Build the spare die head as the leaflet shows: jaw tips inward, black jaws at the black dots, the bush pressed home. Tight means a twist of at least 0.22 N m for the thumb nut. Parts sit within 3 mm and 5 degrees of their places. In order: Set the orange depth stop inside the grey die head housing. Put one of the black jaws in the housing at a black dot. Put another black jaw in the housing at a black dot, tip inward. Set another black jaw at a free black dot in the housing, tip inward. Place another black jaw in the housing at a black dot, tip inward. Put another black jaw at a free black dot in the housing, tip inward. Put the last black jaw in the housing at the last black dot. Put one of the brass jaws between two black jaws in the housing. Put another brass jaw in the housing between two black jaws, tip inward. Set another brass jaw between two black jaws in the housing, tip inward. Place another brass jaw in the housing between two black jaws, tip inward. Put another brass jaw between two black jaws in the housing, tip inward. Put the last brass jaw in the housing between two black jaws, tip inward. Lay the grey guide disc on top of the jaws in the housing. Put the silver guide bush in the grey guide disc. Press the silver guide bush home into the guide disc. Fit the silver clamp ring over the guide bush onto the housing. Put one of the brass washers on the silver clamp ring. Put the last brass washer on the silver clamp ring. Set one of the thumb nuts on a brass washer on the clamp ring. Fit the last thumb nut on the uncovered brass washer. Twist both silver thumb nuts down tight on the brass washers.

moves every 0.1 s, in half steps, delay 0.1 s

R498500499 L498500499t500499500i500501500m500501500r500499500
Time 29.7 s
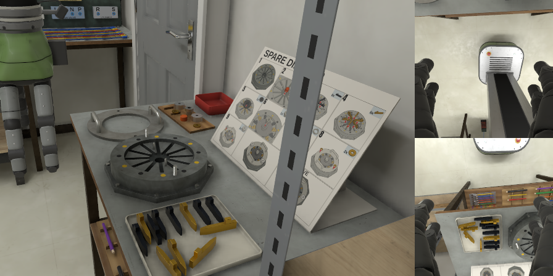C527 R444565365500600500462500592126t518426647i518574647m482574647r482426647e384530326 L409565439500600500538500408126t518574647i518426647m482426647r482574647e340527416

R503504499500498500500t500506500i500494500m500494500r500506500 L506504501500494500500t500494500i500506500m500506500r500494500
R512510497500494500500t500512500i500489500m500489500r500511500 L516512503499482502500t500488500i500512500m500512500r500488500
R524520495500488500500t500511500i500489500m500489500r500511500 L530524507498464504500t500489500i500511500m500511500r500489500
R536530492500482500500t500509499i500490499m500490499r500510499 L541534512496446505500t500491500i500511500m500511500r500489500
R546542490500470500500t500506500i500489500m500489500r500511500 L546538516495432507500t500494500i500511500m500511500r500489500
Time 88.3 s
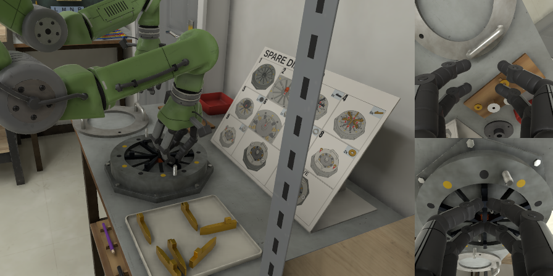C527 R486606432481596520426499433002t519493646i518511646m482505645r482495645e439550369 L461595516500600500523500597034t518525647i518475647m482475647r482525647e407546463

R502508495
R500504496
hold
hold
R499500497498500499500t500516491i500475487m500479488r500522487
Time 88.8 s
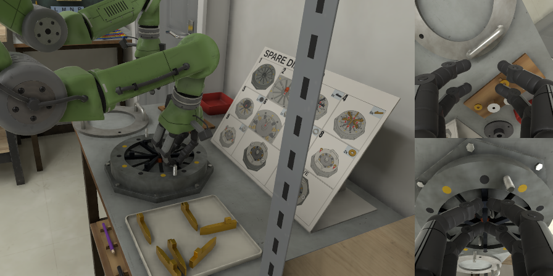C527 R486607432482596520426500433002t519493646i518511646m482505645r482495645e439550369 L461595516500600500523500597034t518525647i518475647m482475647r482525647e407546463

Rt500506498i500491497m500492497r500508497
Rt500499500i500501500m500501500r500499500
R499496497502500501500t500499500i500501500r500499500
R499488497t500499499i500501499m500501499r500499499
R500476496t500498499i500502499m500502499r500498499
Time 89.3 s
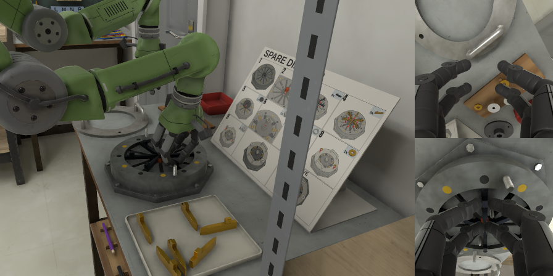C527 R486606432481596520426499433007t519490647i518513646m482508646r482493646e439550369 L461595516500600500523500597034t518525647i518475647m482475647r482525647e407546463

R503464477500502500500t500496500i500503500m500503500r500497500
R508460458500506500500m500504501r500495501
R517474433500514500500i500500501m500504501r500495501
R523490414500522500500t500499500m500504501r500496501
R524504406500526500500t500499500
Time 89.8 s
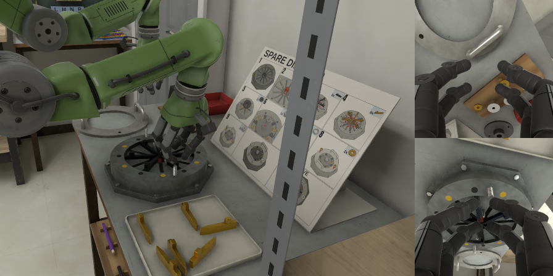C527 R490599418484596522419500441012t519487647i518515647m482512646r482488646e436549363 L461595516500600500523500597034t518525647i518475647m482475647r482525647e407546463

R523514409500526500500r500498500
R518530429500522500500
R512542453500516500500r500499500
R506540476498508499500
R501530492
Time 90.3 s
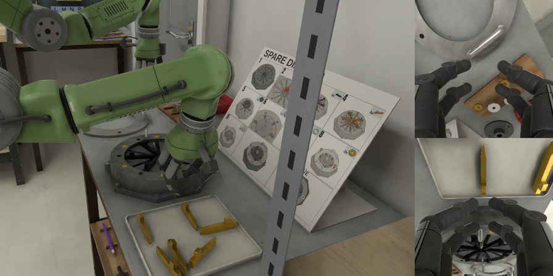C527 R495607402488596525410500456012t519486647i518514647m482514646r482486646e431552358 L461595516500600500523500597034t518525647i518475647m482475647r482525647e407546463

R498516499
hold
hold
hold
R497510501500502500500
R497520503
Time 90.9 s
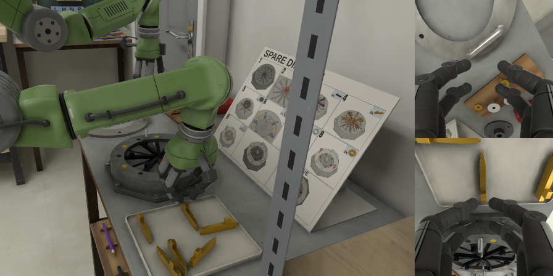C527 R495609402488596524410500456012t519486647i518514647m482514646r482486646e431552357 L461595516500600500523500597034t518525647i518475647m482475647r482525647e407546463

R497520503502502501500
R498516499
hold
R498500499
hold
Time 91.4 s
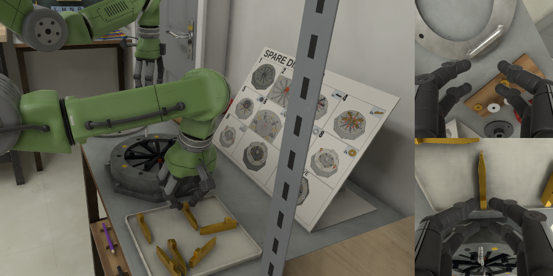C527 R494613403488596525410500457012t519486647i518514647m482514646r482486646e431553357 L461595516500600500523500597034t518525647i518475647m482475647r482525647e407546463

hold
Rt500503500i500497500m500498500r500502500
Rt500505500i500495500m500496500r500504500
Rt500505500i500494500m500496500r500504500
Rt500505500i500494500m500496500r500505500
Rt500499500i500499499m500496500r500505500
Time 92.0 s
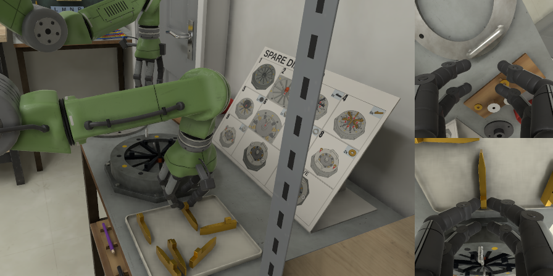C527 R494613403488596525410500457005t519490647i518511647m482510646r482489646e431553357 L461595516500600500523500597034t518525647i518475647m482475647r482525647e407546463

Rt500499499m500495500r500505500
Rm500495500r500504500
Rt500511496i500486495m500490495r500510495
Rt500519492i500475488m500479488r500521488
Rt500524487i500467480m500471480r500529480
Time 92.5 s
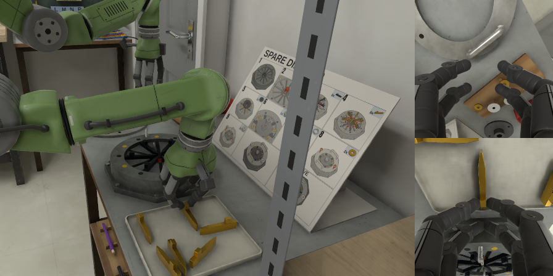C527 R494613403488596525410500457003t519491646i518509647m482505646r482495646e431553357 L461595516500600500523500597034t518525647i518475647m482475647r482525647e407546463

Rr500528481
R499488497t500522488i500467480m500473482r500528482
R498474499
R498452504498504499500
R497436512498510499500
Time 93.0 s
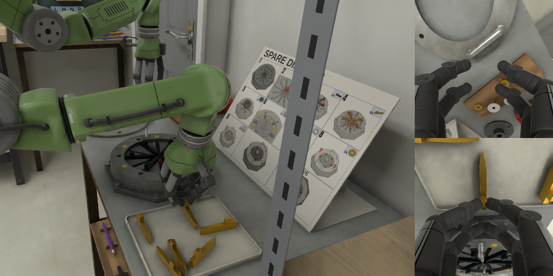C527 R494610403488596525409500458002t519492646i518509647m482505645r482495645e431552357 L461595516500600500523500597034t518525647i518475647m482475647r482525647e407546463

R497434540498528499500
R494444572498548499500
R494462593496564498500
R494478602496574500500
R495484605497582501500
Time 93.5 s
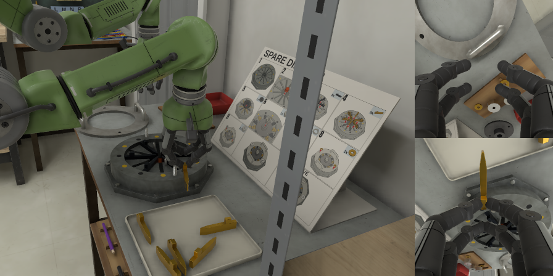C527 R494596420500597524400500497002t519492646i518509647m482505645r482495645e433552362 L461595516500600500523500597034t518525647i518475647m482475647r482525647e407546463

R495486605497584501500
R492488602497580503500
R492492597497572503500
R494514578499558502500
R495536555500542500500
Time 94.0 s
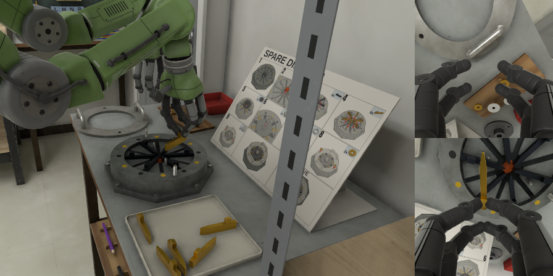C527 R493595450514598514426501567001t519492646i518509647m482505645r482495645e439549379 L461595516500600500523500597034t518525647i518475647m482475647r482525647e407546463

R497542527502524501500
R498532504502510501500
R499520493
hold
hold
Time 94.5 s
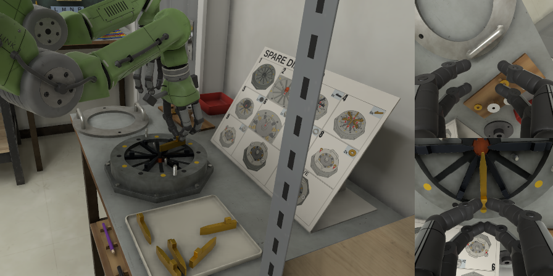C527 R492602453515598513434500575001t519492646i518509647m482505645r482495645e440550381 L461595516500600500523500597034t518525647i518475647m482475647r482525647e407546463

hold
R502500501503498499500
R504502502505496498500
R501506498
R499510497
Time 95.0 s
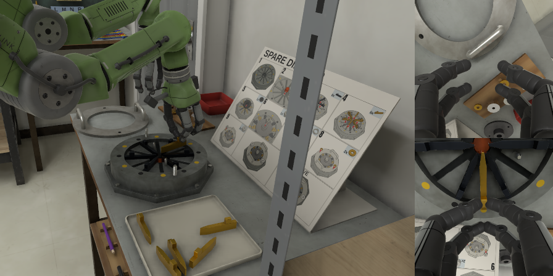C527 R493603454516598515433499574001t519492646i518509647m482505645r482495645e440550381 L461595516500600500523500597034t518525647i518475647m482475647r482525647e407546463

R499514497
R498512499
R502510501
R504510502
hold
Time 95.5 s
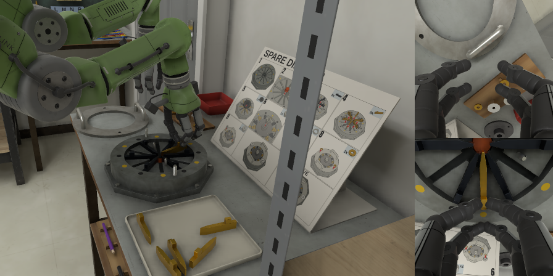C527 R493607454516598515433499574001t519492646i518509647m482505645r482495645e440551381 L461595516500600500523500597034t518525647i518475647m482475647r482525647e407546463

hold
hold
hold
hold
Rt500511495i500482491m500485492r500515492
R499498497499500502500t501500500i500499500m500499500r500501500
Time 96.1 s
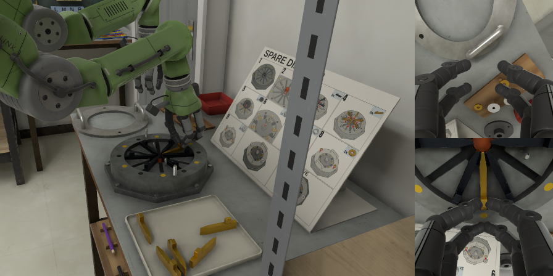C527 R493607454515598515432499574002t519491646i518510647m482505645r482495645e440551381 L461595516500600500523500597034t518525647i518475647m482475647r482525647e407546463

R499498497500500500500t500499500i500501500m500501500r500499500
R499496497t500499500i500501500m500501500r500499500
R499486497t500499499i500501499m500501499r500499499
R499472493t500498499i500502499m500502499r500498499
R502464470t500497500i500503500m500503500r500497500
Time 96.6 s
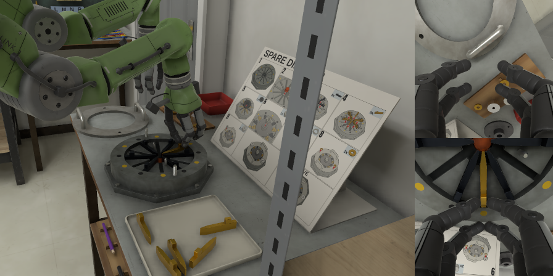C527 R494604454516598515432499574007t519488646i518512646m482508645r482492645e440550381 L461595516500600500523500597034t518525647i518475647m482475647r482525647e407546463

R507462444500498500500t500498500m500505500r500495500
R510478417500496500500m500505501r500495501
R513492401500494500500
R514502395500492500500
R515504393498492499500t499499501
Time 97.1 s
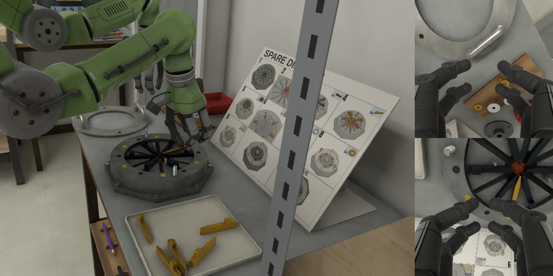C527 R497599432515597517429499571012t519487646i518514647m482513646r482487646e435553367 L461595516500600500523500597034t518525647i518475647m482475647r482525647e407546463

R513506392498492499500
R512506394498490499500
R514506395498490499500
R515504393498490499500
R514506395498492499500
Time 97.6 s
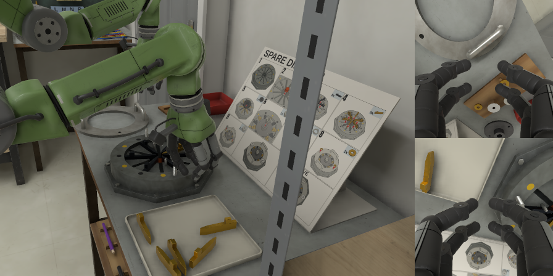C527 R501601404514597518423499564013t518486647i518514647m482513646r482487646e426555356 L461595516500600500523500597034t518525647i518475647m482475647r482525647e407546463

R514506395498492499500
R514506395498492499500
R514508395498492499500
R512518409498494499500
R509528425497496501500
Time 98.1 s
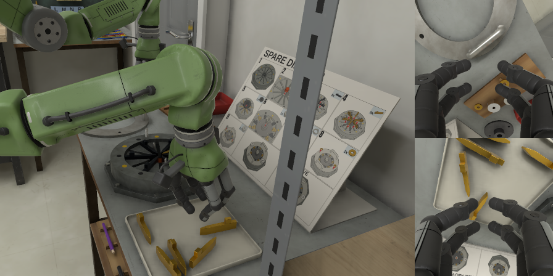C527 R505603377513597519419499558013t518486647i518514647m482513646r482487646e421555353 L461595516500600500523500597034t518525647i518475647m482475647r482525647e407546463

R505532454
R502530481
R500518496
hold
hold
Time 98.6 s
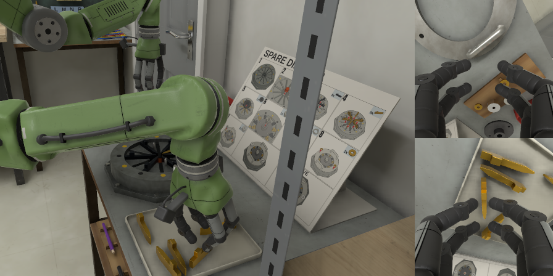C527 R506609371512598518418499557013t518486647i518514647m482513646r482487646e421555353 L461595516500600500523500597034t518525647i518475647m482475647r482525647e407546463

hold
R496508498
R496520498
R496520498498502499500
R499514497
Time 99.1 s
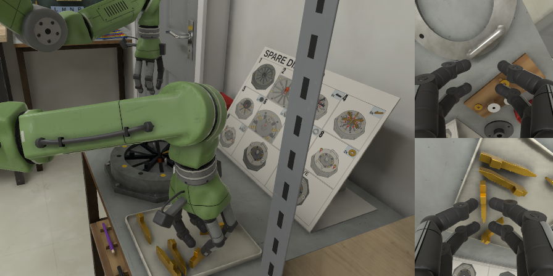C527 R505612371513598518418500558013t518486647i518514647m482513646r482487646e421556353 L461595516500600500523500597034t518525647i518475647m482475647r482525647e407546463

R498508499
hold
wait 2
Rt500506500i500494500m500496501r500504501
hold
Rt500506499i500494499m500495500r500505500
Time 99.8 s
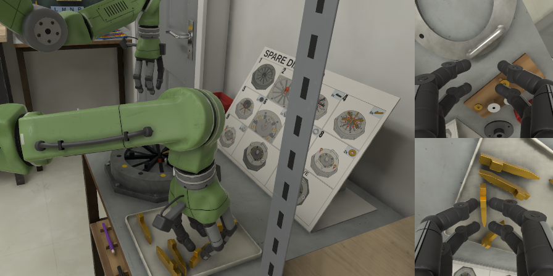C527 R505613371513598517419500558007t518489647i518512647m482512647r482488647e421556353 L461595516500600500523500597034t518525647i518475647m482475647r482525647e407546463

Rt500501499i500499499m500494499r500506499
Rt500502499i500497499m500498499r500502499
Rt500510495i500485493m500488494r500512494
Rt500519491i500474486m500478487r500522487
Rt500524487i500467480m500471482r500529482
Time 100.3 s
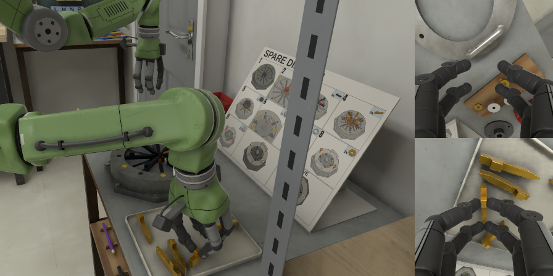C527 R505614371513598517419500558003t518491646i518510647m482506645r482494645e421556353 L461595516500600500523500597034t518525647i518475647m482475647r482525647e407546463

R498492499
R498480499t500522488m500473483r500527483
R489468510501498498500
R474460528501494498500
R456460550503484499500
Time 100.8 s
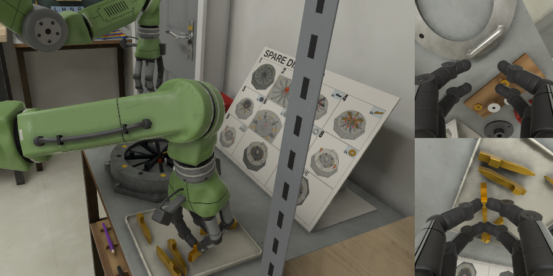C527 R504609373513598518418501557002t518492646i518510646m482505645r482495645e418555353 L461595516500600500523500597034t518525647i518475647m482475647r482525647e407546463

R441470570503472499500
R433480582503462499500
R431484586504456500500e479490484
R440484591506452501500e497490488
R454484598506448501500
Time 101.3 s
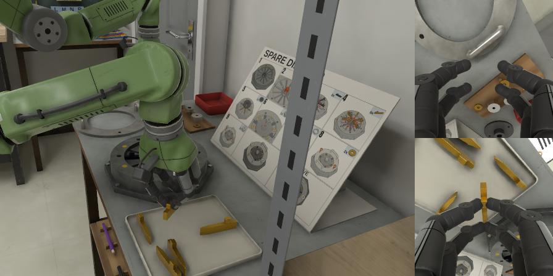C527 R487602393508597523404501529002t518492646i518510646m482505645r482495645e412553350 L461595516500600500523500597034t518525647i518475647m482475647r482525647e407545463

R471484605506450501500
R483482608506452501500
R489486604506458501500
R490492596506468501500
R492504573504478500500
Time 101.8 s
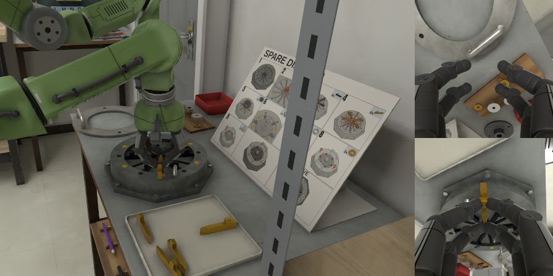C527 R481598424496596528401501485002t518492646i518510646m482505645r482495645e425553357 L461595516500600500523500597034t518525647i518475647m482475647r482525647e407545463

R496518540
R501520513502498501500
R499508502
R499500497502500501500
hold
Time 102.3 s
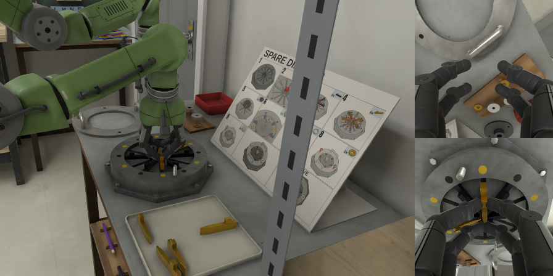C527 R480602429494596529402500480002t518492646i518510646m482505645r482495645e427553360 L461595516500600500523500597034t518525647i518475647m482475647r482525647e407545463

hold
R500502500498502499500
R502506501497502501500
R501510498497502501500
R499512497
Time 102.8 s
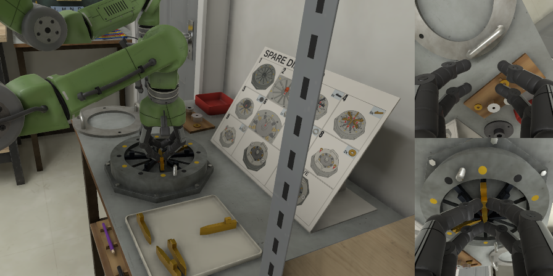C527 R481603430494596527402499481002t518492646i518510646m482505645r482495645e428553360 L461595516500600500523500597034t518525647i518475647m482475647r482525647e407545463

R499512497
R499512497
R498512495
R499510493
hold
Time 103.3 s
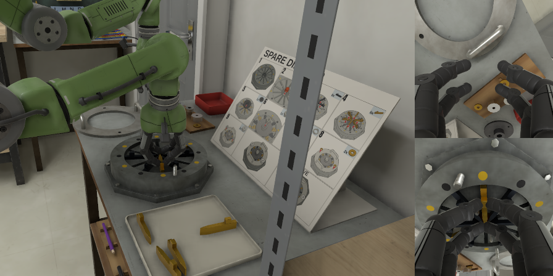C527 R481606429494596527402499482002t518492646i518510646m482505645r482495645e428554360 L461595516500600500523500597034t518525647i518475647m482475647r482525647e407545463

R500502496
R499500497
hold
Rt500516491i500475486m500479488r500521488
R499498497498500499500t500506498i500491497m500492497r500508497
